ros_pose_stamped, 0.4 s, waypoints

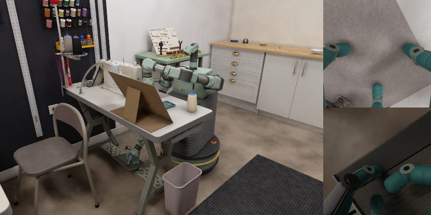R 492 -330 151, 51 -27 -82, -86 -27 -44, 10, tips 0 -1 147, 17 10 109, -16 9 108. L 416 -171 775, 0 -1 -100, 44 90 -1, 85, tips 0 50 146, 44 -26 147, -44 -25 147. Base. Camera 1755 817 1384, -77 -50 -39, -55 84 1
right_pose: {position: {x: 0.4921, y: -0.3300, z: 0.1506}, orientation: {x: -0.741, y: 0.600, z: -0.295, w: 0.058}}
right_gripper: {position: 0.0098}
right_thumb: {thumb_x: 0.0000, thumb_y: -0.0006, thumb_z: 0.1471}
right_index: {index_x: 0.0171, index_y: 0.0097, index_z: 0.1087}
right_middle: {middle_x: -0.0160, middle_y: 0.0092, middle_z: 0.1080}
left_pose: {position: {x: 0.4156, y: -0.1706, z: 0.7750}, orientation: {x: -0.227, y: -0.974, z: 0.005, w: 0.001}}
left_gripper: {position: 0.0854}
left_thumb: {thumb_x: 0.0000, thumb_y: 0.0505, thumb_z: 0.1464}
left_index: {index_x: 0.0441, index_y: -0.0256, index_z: 0.1467}
left_middle: {middle_x: -0.0441, middle_y: -0.0249, middle_z: 0.1469}
base: {forward: 0.0000, left: 0.0000, turn_left: 0.000}

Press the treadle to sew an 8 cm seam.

right_pose: {position: {x: 0.4919, y: -0.3300, z: 0.1408}, orientation: {x: -0.741, y: 0.600, z: -0.295, w: 0.058}}
right_gripper: {position: 0.0099}
right_thumb: {thumb_x: 0.0000, thumb_y: -0.0008, thumb_z: 0.1469}
right_index: {index_x: 0.0169, index_y: 0.0104, index_z: 0.1085}
right_middle: {middle_x: -0.0161, middle_y: 0.0093, middle_z: 0.1079}
left_pose: {position: {x: 0.4163, y: -0.1707, z: 0.7728}, orientation: {x: -0.227, y: -0.974, z: 0.002, w: 0.001}}
left_gripper: {position: 0.0849}
left_thumb: {thumb_x: 0.0000, thumb_y: 0.0506, thumb_z: 0.1464}
left_index: {index_x: 0.0433, index_y: -0.0252, index_z: 0.1474}
left_middle: {middle_x: -0.0440, middle_y: -0.0259, middle_z: 0.1470}
